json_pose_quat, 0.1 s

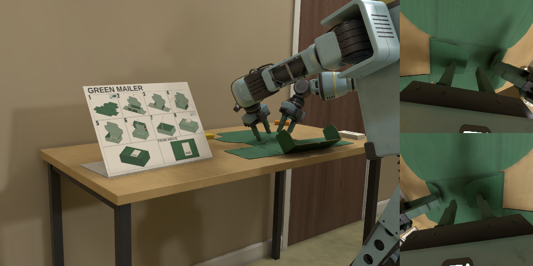R 599 -56 39, 1 47 -88, 1 -88 -47, 46. L 600 58 39, -1 -48 -88, -1 -88 48, 46. Base. Camera -762 1293 379, 82 -55 -18, -55 -83 1
{"right": {"position": [0.599, -0.056, 0.039], "rotation": [0.245, -0.970, -0.006, -0.005], "gripper": 0.046}, "left": {"position": [0.600, 0.058, 0.039], "rotation": [0.247, 0.969, -0.004, -0.006], "gripper": 0.046}, "base": [0.000, 0.000, 0.000]}

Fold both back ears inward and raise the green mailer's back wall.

{"right": {"position": [0.599, -0.055, 0.034], "rotation": [0.249, -0.968, -0.007, -0.006]}, "left": {"position": [0.600, 0.056, 0.035], "rotation": [0.253, 0.968, -0.004, -0.006]}}
